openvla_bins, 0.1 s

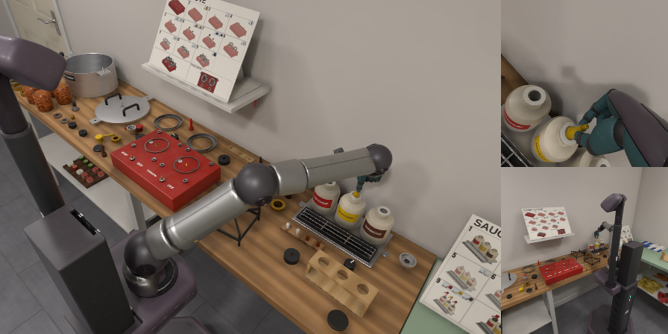R 360 65 1131, -5 76 65, 42 -58 70, 0, tips 16 37 124, 16 59 125, 6 45 63, -10 43 56, -22 41 51. Base. Camera 942, 5 -76 -65

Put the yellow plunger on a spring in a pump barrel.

128 128 128 128 128 128 12 128 125 128 128 130 128 128 128 128 128 128 128 128 128 128 128 128 128
